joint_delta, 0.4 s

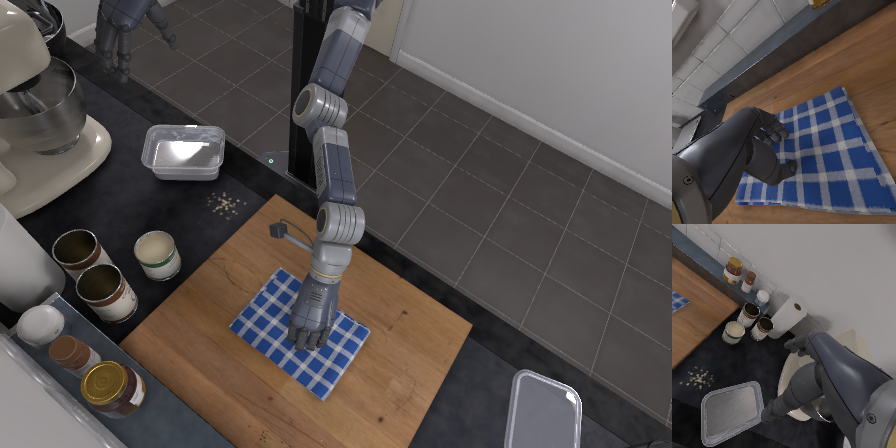R joints -2 105 -72 68 63 -99 64, 546 69 1252, 0 0 -100, 100 0 0, 96, tips 15 -12 123, 21 106 124, 4 106 125, -13 107 122, -28 104 102. L joints 22 63 35 34 -15 -57 -27, 665 519 946, 1 0 -100, -95 -31 -1, 38, tips 15 -22 123, 21 -74 125, 4 -75 125, -12 -75 122, -27 -77 110. Torso joints 655. Camera 918 659 1754, -50 -23 -83, -57 81 12

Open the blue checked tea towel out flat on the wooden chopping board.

R499500499498500501499500 L502499500492499503500512t501503500i500499500m500496501r500503500l500504500
